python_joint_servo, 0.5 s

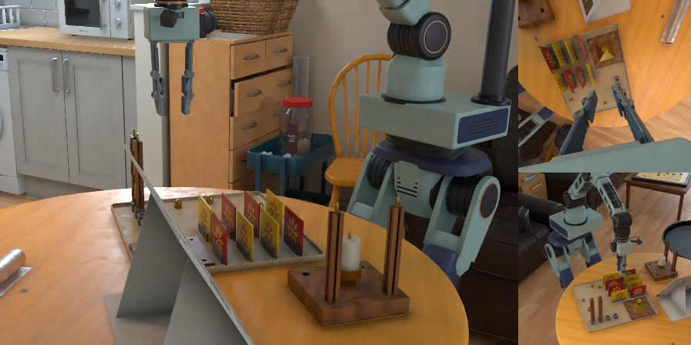R joints 9 39 -7 72 5 69 -85, 604 -140 280, 0 1 -100, 93 -38 0, 36. Torso joints 382. Base. Camera 1332 952 535, -63 -72 -29, -76 65 2
arm.servo_j([0.165, 0.684, -0.126, 1.261, 0.090, 1.205, -1.481])
arm.gripper.move(0.036)
torso.move(0.382)
base.move(0.000, 0.000, 0.000)

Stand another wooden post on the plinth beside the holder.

arm.servo_j([0.332, 0.818, -0.156, 1.092, 0.121, 1.240, -1.664])
